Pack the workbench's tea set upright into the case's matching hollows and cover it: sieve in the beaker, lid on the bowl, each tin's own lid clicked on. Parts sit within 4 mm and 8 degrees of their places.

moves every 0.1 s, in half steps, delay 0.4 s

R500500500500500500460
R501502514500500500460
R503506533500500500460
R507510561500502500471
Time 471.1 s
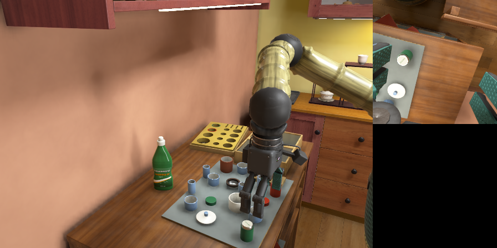C522 R545609402499600500445500417112e585541514

R509514585
R510518599
R511518604500502500500
R511518604
R510518602502502499500
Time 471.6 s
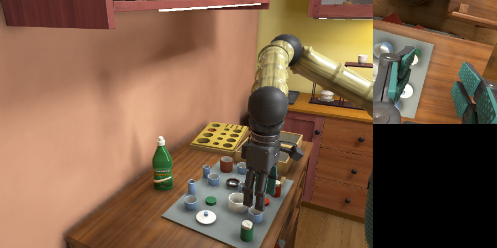C522 R546610412499600500444500417063e588542521

R510518602500502497500
R509518605502504499500
R509520605502504499500
R511518601
R510518602502502499500
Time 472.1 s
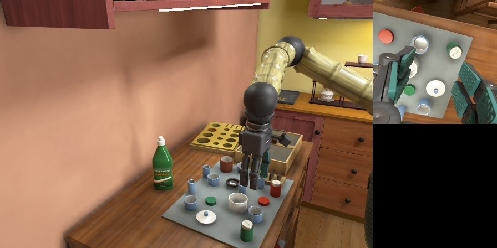C522 R548616440499600500443499418063e599546546

R510518602500504500500
R511518601
R510518602502502499500
R508518603502502499500
R510518602e567530552
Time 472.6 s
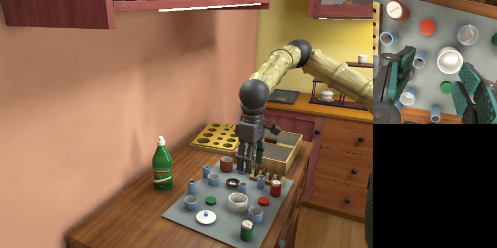C522 R551621470500600500440500420063e616552567

R511518601502502499500e566530547
R510520599502504499500
R506526582
R505536557
R502540532
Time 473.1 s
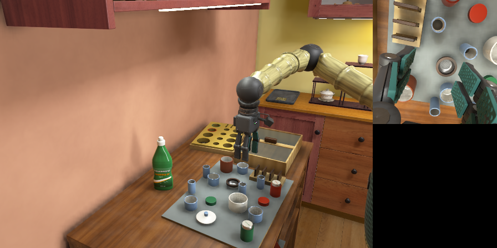C522 R554626498500600499439500421063e635559583

R500536513501500502500
R501524502
hold
R499500498
hold
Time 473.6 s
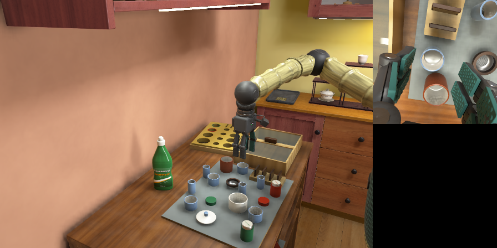C522 R556635515500600500438500422063e647566591

hold
R498514501
R498534504
R498544504
R500542503e495526504
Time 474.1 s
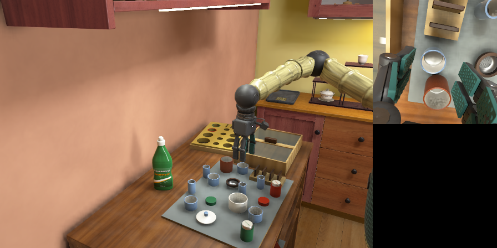C522 R556637515500600500438500422063e647567592

R500534500
R499528498
R500518497
hold
hold
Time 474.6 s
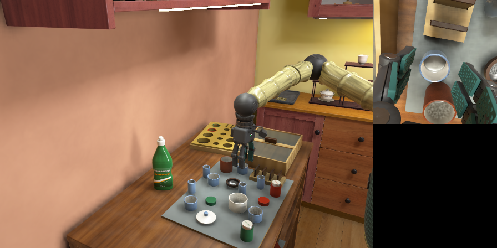C522 R555647516500600500438500422063e646572592

R500498500500500500476
hold
hold
R500500500
hold
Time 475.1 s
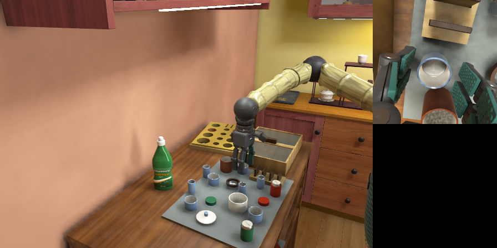C522 R555650516500600500438500422063e646574593

R500500500500500500495
hold
hold
R500482500
R500460500
R499440498
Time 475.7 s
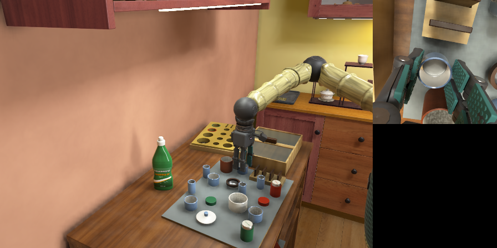C522 R555650516500600500438500422042e646574593

R500432500
R501432507e510474497
R501440520500504500500
R503462546500510500500
R506484569502516499500
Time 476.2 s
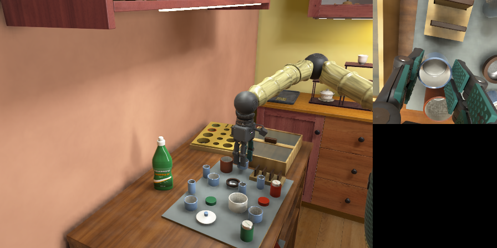C522 R555642516500600500438500422042e647570592

R508496588500522500500
R509500598500526500500
R510500602502532499500e557516521
R510500602502534499500
R509502598502534499500
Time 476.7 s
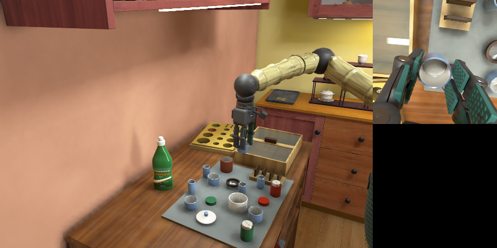C522 R556629526500600500432500426042e655565594

R509500595503536500500
R509500592503536500500
R509500592501534502500
R509502595500534500500
R508502601502536499500e529516508
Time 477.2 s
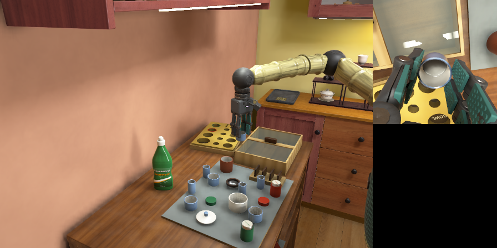C522 R559630554501600499414500450042e670569599

R508502601503534500500e525514506
R510506599503530500500
R509506595500526500500
R507510589500522500500
R507524566503516500500
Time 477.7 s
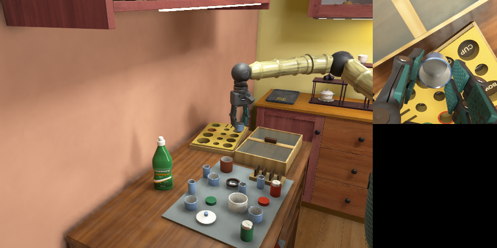C522 R562630581500600499402500482042e679571601

R503536539503508500500
R500536516
R500530503
R500518497
hold
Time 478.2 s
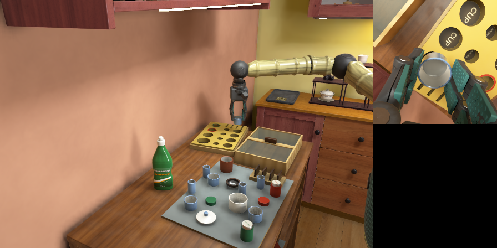C522 R564634606500600499400500505042e684574602

hold
hold
hold
hold
hold
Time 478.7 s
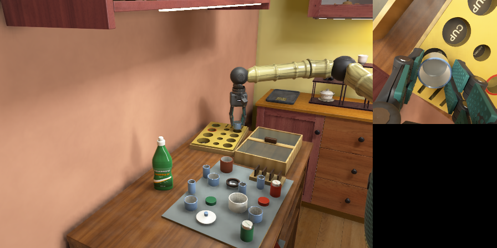C522 R564641608500600500400500506042e684576602

R499496498
hold
R500498497
hold
R499500498
R499512498
R502524499
R502530499
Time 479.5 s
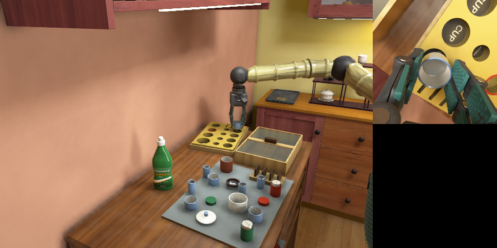C522 R564640608500600500400500506042e684576602

R502530499
R500526497
R500520497e500516503
R500510500
hold
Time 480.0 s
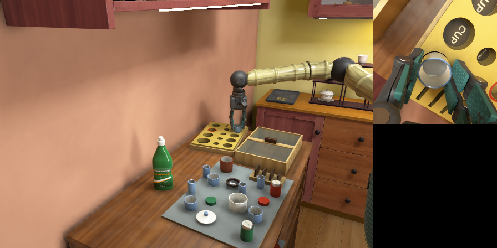C522 R564646608500600500400500506042e684577603

hold
R500500497
hold
hold
R499500498500500500512
hold
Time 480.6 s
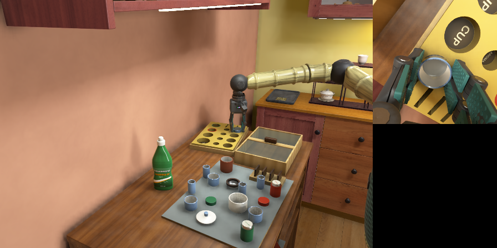C522 R564650608500600500400500506042e684580603

hold
hold
R500488500
R500470500
R500450497500500500509
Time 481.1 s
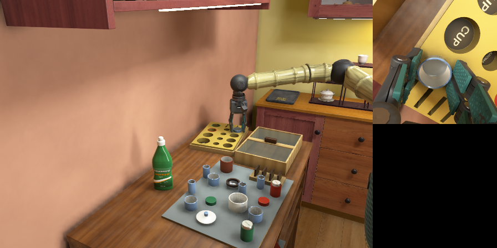C522 R564650607500600500400500506054e684580603

R498434494
R494438482
R487460462
R477478436
R468490415
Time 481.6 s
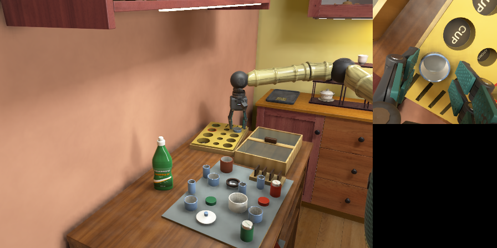C522 R564644607500600500400500506055e684578603

R463496402500498500500
R463498399e453494492
R463498399500498500500e449494490
R463498399499496498500e446490487
R463496399e445488485
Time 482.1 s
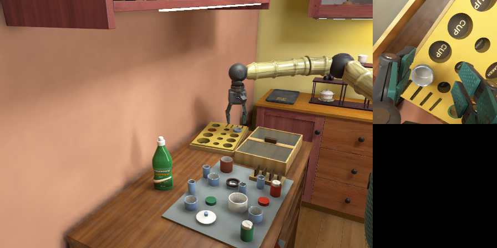C522 R560634594500600500400500506063e679572601

R465498398500498500500
R463498399498498501500
R464498401498496501500
R463498399
R465498398500498500500e431492471
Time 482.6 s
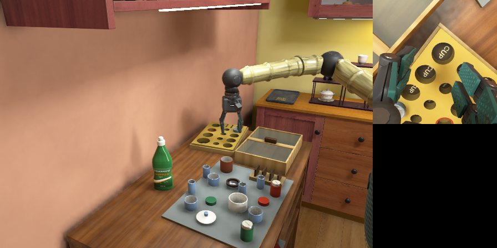C522 R549634566501600500400501503063e665569598

R463498399500498500500
R464498401498496501500
R464496401
R465498398500498500500
R464500401500498500500
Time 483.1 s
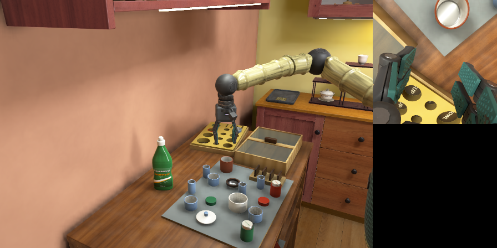C522 R539633538500600501400500501063e646565591

R464500403e431500455
R472508423
R481524447
R491534469498498501500
R497536487
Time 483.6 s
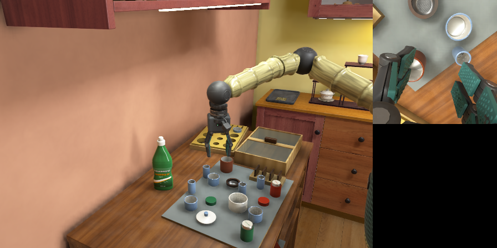C522 R529633510500600501400500498063e626562579

R499526498
R500512500
hold
hold
hold
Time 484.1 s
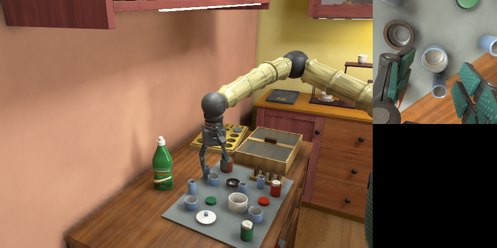C522 R524639497500600500400500497063e616565573

hold
hold
R501500502
hold
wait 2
R500520497
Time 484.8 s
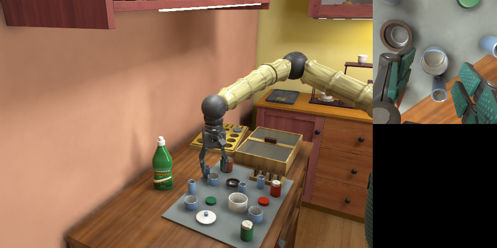C522 R524641497500600500400500497063e616565573

R501538494
R499542496
R499532498
R502518499
hold
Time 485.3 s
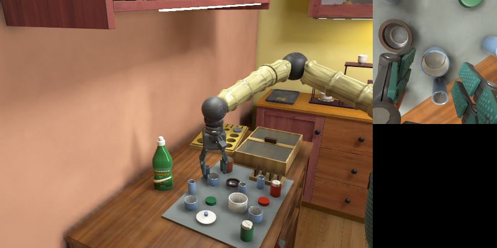C522 R525644497500600500400500497063e616566573

R500500500
R500500500500500500476
hold
hold
hold
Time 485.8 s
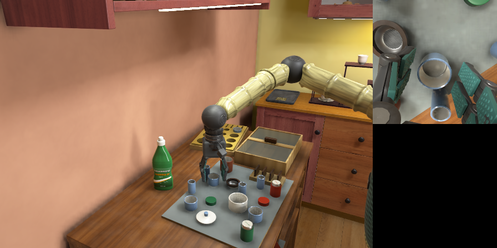C522 R525650497500600500400500497063e615570573

hold
hold
R500480500500500500495
R500458500
R500436500
R501426502
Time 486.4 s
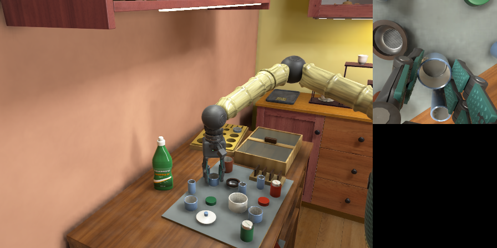C522 R525650497500600500400500497042e615570573

R504434512
R511452530
R520474558e542500530
R529492582499502498500
R533502596499504498500
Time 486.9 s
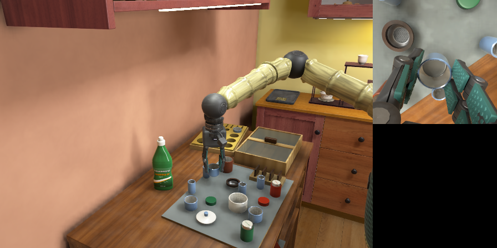C522 R525637497499600500400499497042e617563572

R534502601
R537502601502502499500
R537504601502504499500
R537504601
R535502602503502500500e569520535
